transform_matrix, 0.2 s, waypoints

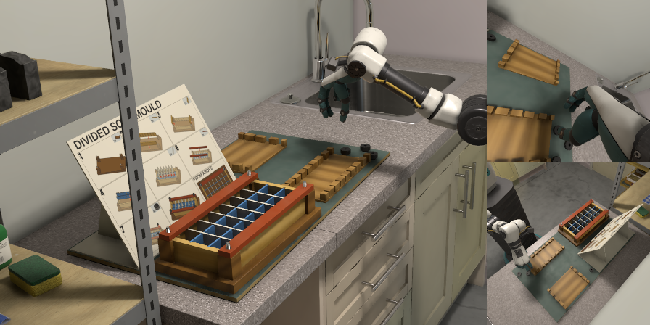R 565 -333 134, 0 0 -100, 77 -63 0, 38, tips 15 20 125, 24 73 126, 7 73 125, -10 40 66, -21 39 60. Base. Camera 309 1550 815, 24 -89 -39, -97 -24 -6
matrix: 0.633 0.774 -0.001 0.565 0.774 -0.633 0.001 -0.333 0.000 -0.002 -1.000 0.134; gripper: 0.038; thumb: 0.015 0.020 0.125; index: 0.024 0.073 0.126; middle: 0.007 0.073 0.125; ring: -0.010 0.040 0.066; little: -0.021 0.039 0.060
base: 0.000 0.000 0.000

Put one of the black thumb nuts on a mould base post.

matrix: 0.636 0.772 -0.001 0.555 0.772 -0.636 0.002 -0.347 0.001 -0.002 -1.000 0.109; thumb: 0.015 0.021 0.125; middle: 0.007 0.074 0.125
